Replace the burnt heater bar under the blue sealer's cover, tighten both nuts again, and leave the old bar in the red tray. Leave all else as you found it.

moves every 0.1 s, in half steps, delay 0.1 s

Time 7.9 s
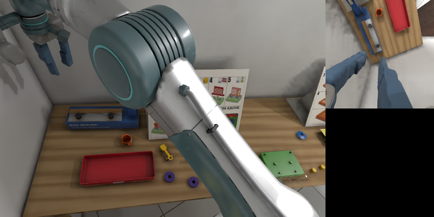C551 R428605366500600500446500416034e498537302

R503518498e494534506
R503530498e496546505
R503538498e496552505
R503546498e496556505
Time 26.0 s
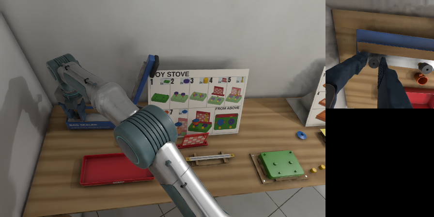C551 R433668368500600500597500476031e500588303

R494498485500614500500
R493496486500618500500
R491496489498618501500
R488498493499616502500
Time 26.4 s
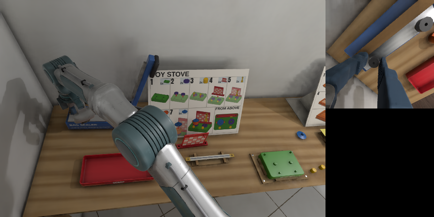C551 R431668366500600500546500411031e500587302

R487498495498616499500
R486498498498616499500
R488500501498616500500
R490502503500614500500
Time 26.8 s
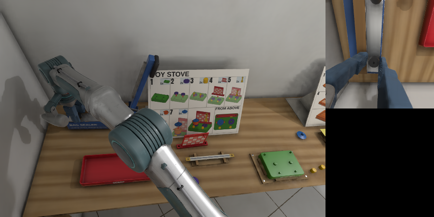C551 R427668366500600500464500407031e497591302

R494500507500598500500
R497498507501574502485
R501498504500542503500
hold
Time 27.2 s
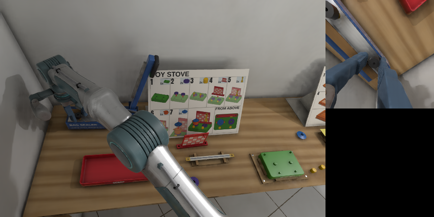C551 R426669367500600500420500439025e496594303

hold
R502496497500494500500
R505496496500472500500
R508496493500444500500
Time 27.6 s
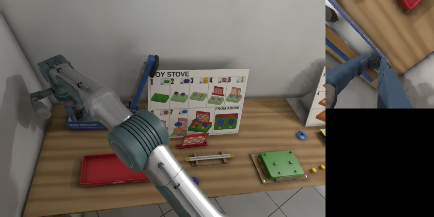C551 R427669367500600500425500434024e497594303

R511496494502414501500
R513496494503394500500
R514496496502386499500
R516496498502384499500
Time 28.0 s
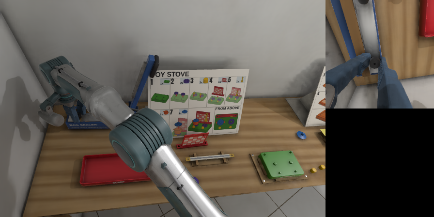C551 R428669366499600500486500401024e498590302

R514496502502384500500
R514496503502384498500
R513496506502384499500
R511496508503382499500
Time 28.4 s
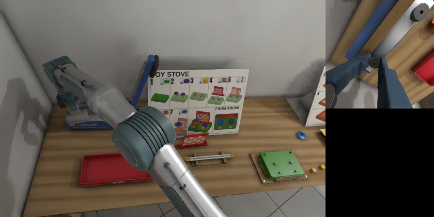C551 R431669367500600499565499424024e499589303

R509496511503382500500
R507496512503386500500
R505496511503404501500
R502496508502426502510
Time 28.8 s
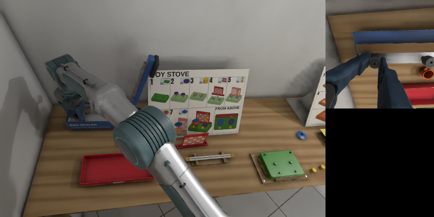C551 R432669369501600499600499494024e500590304

R502496504502458502507
R502496502
hold
R502498498500506500500
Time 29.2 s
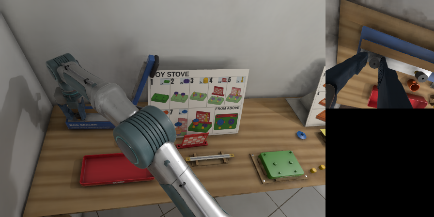C551 R432669370500600500599500513031e500590304

R505496495500528500500
R505494491500556500500
R503494488500586500500
R499496486500606500500
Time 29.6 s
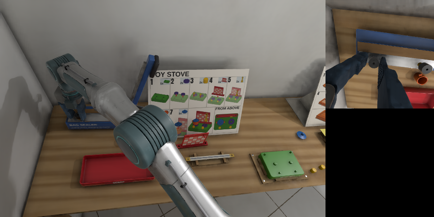C551 R432668368500600500597500475031e500589303

R496498484500614500500
R493496486500616500500
R490498490498616501500
R490498494499618502500
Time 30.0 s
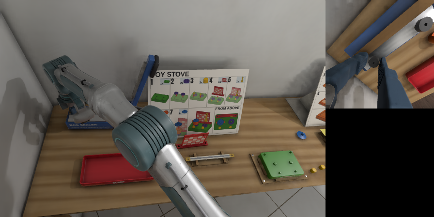C551 R431668366500600500547500412031e500588302

R488498496498618499500
R487496496498616499500
R488500501500616500500
R490502504500612500500
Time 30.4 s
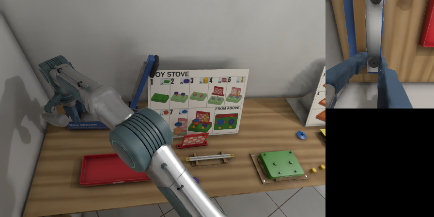C551 R428668366500600500464500407031e497591302

R494500507500596500500
R497498507498574501485
R501498504500542503500
hold
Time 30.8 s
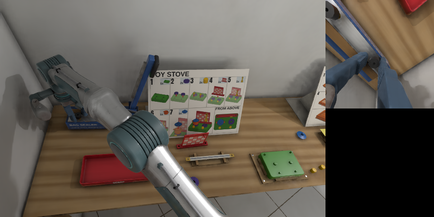C551 R426669367500600500421500439025e496594304

R502496497500502500500
R502496497500494500500
R505496496500472500500
R508496493502444501500
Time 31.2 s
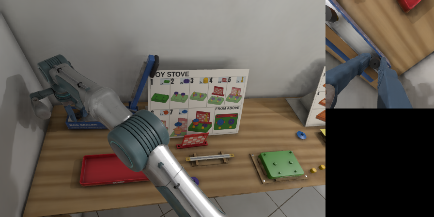C551 R427669367500600499425500434024e497594303

R511496494503414500500
R513496494501394499500
R516496495502386499500
R516496498502384499500
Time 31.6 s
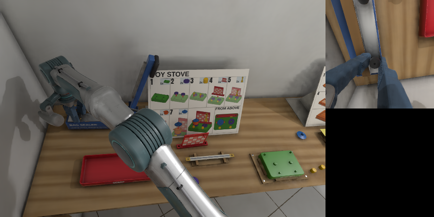C551 R428669366499600500486500401024e498590302

R516496502502384500500
R514496503502384500500
R513496506502384499500
R511496508503384499500
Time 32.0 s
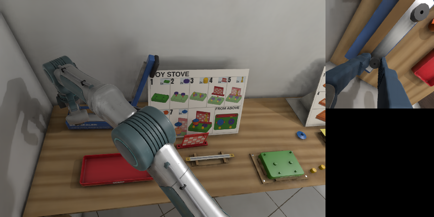C551 R431669367500600499565500424024e500589303

R509496511503384500500
R507496512503386500490
R505496511503402501500
R502496508502426501500
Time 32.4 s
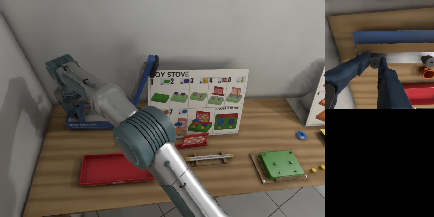C551 R432669369501600499600499494024e500590304

R502496506502460502500
R502496502502486502500
hold
hold
